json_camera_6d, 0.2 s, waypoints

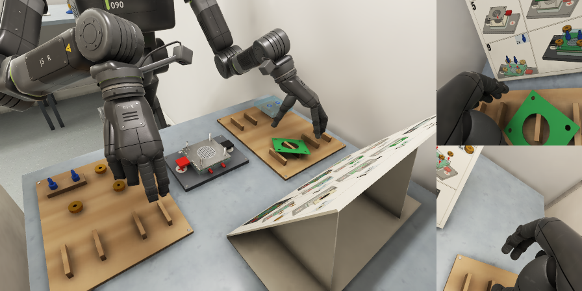R -108 56 412, -3 77 64, 37 60 -71, 41, tips 16 19 124, 24 75 126, 6 75 125, -10 41 66, -21 39 60. L 212 -46 666, -4 85 52, -91 -25 33, 96, tips 15 13 123, 21 -106 124, 4 -106 126, -12 -107 122, -28 -101 104. Base. Camera 446, 3 -77 -64
{"right": {"position": [-0.108, 0.056, 0.412], "rotation": [0.930, -0.216, 0.298, 0.367, 0.602, -0.709], "gripper": 0.041, "thumb": [0.016, 0.019, 0.124], "index": [0.024, 0.075, 0.126], "middle": [0.006, 0.075, 0.125], "ring": [-0.010, 0.041, 0.066], "little": [-0.021, 0.039, 0.060]}, "left": {"position": [0.212, -0.046, 0.666], "rotation": [-0.414, 0.460, -0.786, -0.909, -0.250, 0.332], "gripper": 0.096, "thumb": [0.015, 0.013, 0.123], "index": [0.021, -0.106, 0.124], "middle": [0.004, -0.106, 0.126], "ring": [-0.012, -0.107, 0.122], "little": [-0.028, -0.101, 0.104]}, "base": [0.000, 0.000, 0.000]}

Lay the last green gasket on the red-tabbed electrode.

{"right": {"position": [-0.108, 0.056, 0.412], "rotation": [0.930, -0.217, 0.297, 0.367, 0.602, -0.709], "gripper": 0.041, "thumb": [0.015, 0.019, 0.124], "index": [0.024, 0.075, 0.125], "middle": [0.006, 0.075, 0.125], "ring": [-0.010, 0.041, 0.066], "little": [-0.021, 0.039, 0.059]}, "left": {"position": [0.207, -0.038, 0.665], "rotation": [-0.281, 0.445, -0.850, -0.959, -0.161, 0.233], "gripper": 0.096, "thumb": [0.015, 0.013, 0.123], "index": [0.021, -0.105, 0.125], "middle": [0.004, -0.106, 0.126], "ring": [-0.012, -0.107, 0.122], "little": [-0.028, -0.104, 0.102]}, "base": [0.000, 0.000, 0.000]}
